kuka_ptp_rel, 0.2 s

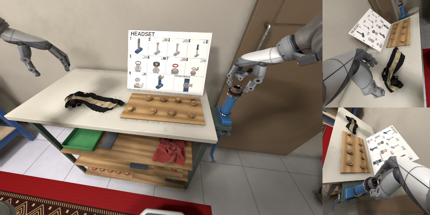R joints 116 92 -98 132 102 -45 13, 544 -238 149, 9 -2 -100, 65 76 5, 23, tips 14 21 134, 16 74 136, 7 47 80, -11 44 71. L joints 51 96 -23 98 121 -80 -26, 555 481 177, 0 0 -100, -64 77 0, 81, tips 11 -2 134, 25 -100 136, 7 -100 135, -11 -100 131. Torso joints 482. Base. Head 5 42. Camera 137 8 391, 74 7 -67, 9 -100 0

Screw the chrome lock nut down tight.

R: PTP_REL {A1 0.59, A2 -1.93, A3 -1.29, A4 5.06, A5 -18.20, A6 -9.39, A7 33.23}
R: GRIP(9.1)
R: SET_thumb({thumb_x 1.4, thumb_y 14.8, thumb_z -2.5})
R: SET_index({index_x 1.9, index_y -9.2, index_z -3.6})
R: SET_middle({middle_x 0.1, middle_y -0.2, middle_z -2.1})
R: SET_ring({ring_x 0.0, ring_y 0.0, ring_z -1.6})
L: PTP_REL {A1 0.04, A2 -0.08, A3 -0.03, A4 -0.06, A5 -0.06, A6 -0.04, A7 0.01}
L: GRIP(81.2)
SET_base({forward 0.1, left 0.1, turn_left 0.05})
